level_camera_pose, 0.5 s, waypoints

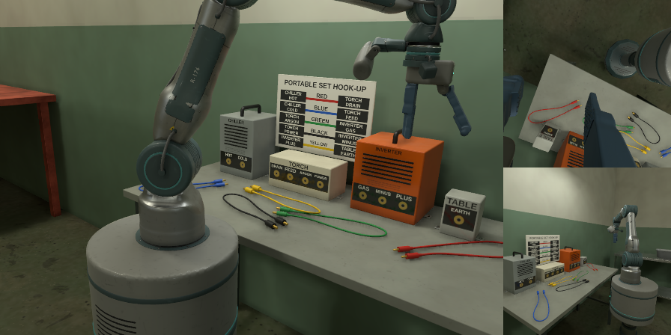R 338 168 834, 0 100 0, -88 0 48, 90. Base. Camera 1405, 1 29 96, 100 -2 0
R585542459500600500412500548090 B500500500

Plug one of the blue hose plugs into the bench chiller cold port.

R585572459500600500412500548090
